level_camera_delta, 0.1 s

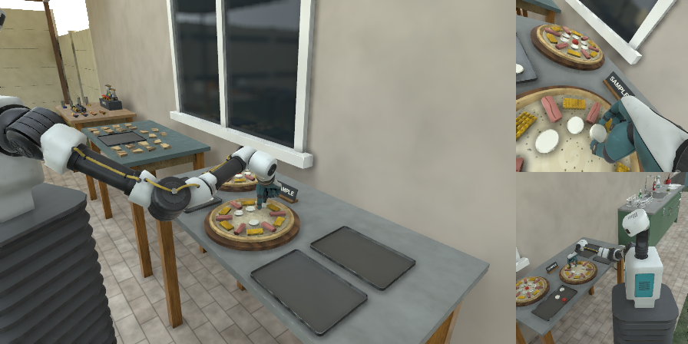R 18 521 1028, -13 99 5, 36 0 93, 19, tips 15 22 124, 15 68 126, 7 44 69, -10 41 61, -22 40 55. Base. Camera 585, 0 36 93, 100 0 0

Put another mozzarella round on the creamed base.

R504519497500500500485t500505499i501495499m500500500r500500500l500500500
